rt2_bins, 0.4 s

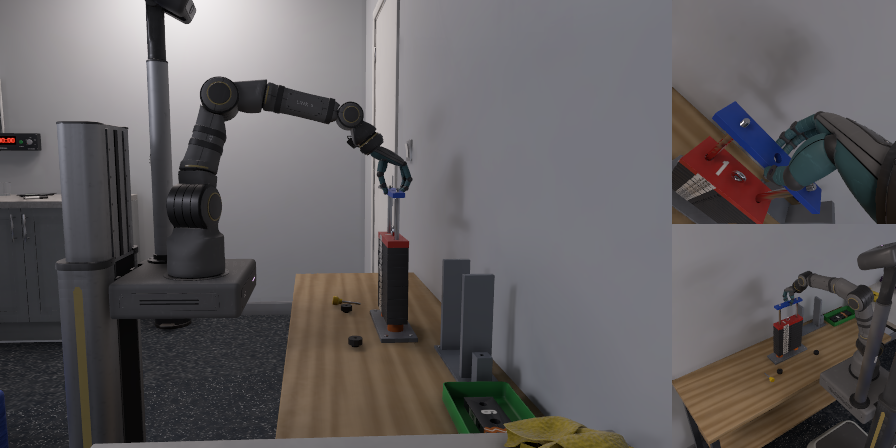R 537 113 361, 5 0 -100, 100 1 5, 24, tips 13 21 104, 20 57 105, 6 58 105. Base. Camera 351 -1188 438, 3 99 -13, 100 -3 0

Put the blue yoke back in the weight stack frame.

0 128 128 127 128 128 128 225 127 123 130 129 131 129 128 130 129 128 128 128
